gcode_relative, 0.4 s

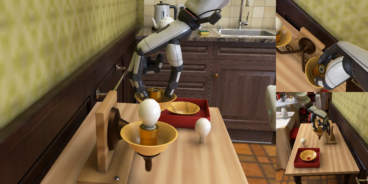R 519 409 163, 0 -1 -100, 95 31 0, 43, tips 22 34 177, 34 98 178, 9 99 178, -14 57 94, -30 55 85. Camera 332 1119 413, 30 -90 -33, -95 -32 1

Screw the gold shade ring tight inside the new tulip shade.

G91 G1 X0.6 Y-0.6 Z-0.2 A-0.3 B0.2 C18.2 S42.9
